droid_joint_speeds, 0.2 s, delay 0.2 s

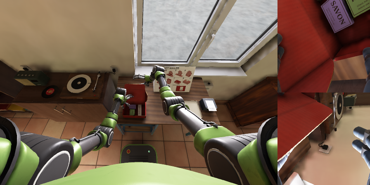R joints -6 38 47 23 -79 -80, 698 12 277, 12 89 -44, 5 44 90, 95, tips 0 -56 146, 12 55 147, -12 55 147. L joints -10 12 72 -6 -94 -30, 561 111 121, 37 -31 -88, -66 57 -48, 126, tips 0 75 145, 12 -74 147, -12 -74 146. Torso joints 800. Base. Head 0 58. Camera 102 -2 1032, 53 0 -85, 0 -100 0

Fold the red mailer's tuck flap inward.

[-0.05, -0.44, 0.80, -0.02, -0.32, 0.19, 0.25, 0.000, 0.000, 0.000, 0.000, 0.000, 0.000, 0.000, 0.000, 0.000, 0.00, 0.01, -0.01, 0.00, 0.00, 0.00, 0.00, 0.000, 0.000, 0.000, 0.000, 0.000, 0.000, 0.000, 0.000, 0.000, 0.000, 0.000, 0.000, 0.00, 0.00, 0.00]
